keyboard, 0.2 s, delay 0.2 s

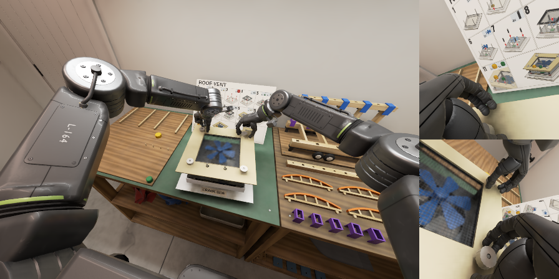R 155 398 469, -1 100 0, -86 -1 51, 34, tips 13 16 104, 20 65 105, 5 61 105, -8 35 50, -18 34 45. L -19 397 517, 0 100 -1, 38 -1 -93, 33, tips 13 -16 105, 20 -62 105, 5 -62 105, -9 -34 55, -18 -32 50. Base. Camera 543, 0 68 74, 100 0 0

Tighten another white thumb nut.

R> x1 thumb 0 -1 0 index 0 1 0 middle 0 1 0 ring 0 0 1 little 0 0 1 L> a1 s1 middle 0 -1 0
